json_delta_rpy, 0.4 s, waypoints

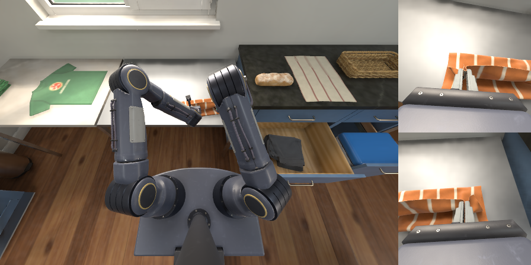R 611 -142 421, 78 13 -62, 16 -99 0, 2. L 578 58 422, 78 13 -61, 16 -99 0, 8. Base. Head 0 62. Camera 38 0 1102, 47 0 -88, 0 -100 0

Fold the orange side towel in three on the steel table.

{"right": {"position": {"x": -10.5, "y": -1.4, "z": -21.5}, "rotation": {"roll": 0.9, "pitch": -6.4, "yaw": 0.0}, "grip": 0.05}, "left": {"position": {"x": -10.0, "y": -1.6, "z": -22.1}, "rotation": {"roll": 0.9, "pitch": -6.4, "yaw": -0.1}, "grip": 0.04}, "base": {"forward": -0.1, "left": 0.0, "turn_left": 0.0}, "head": {"pan": -0.1, "tilt": 0.0}}
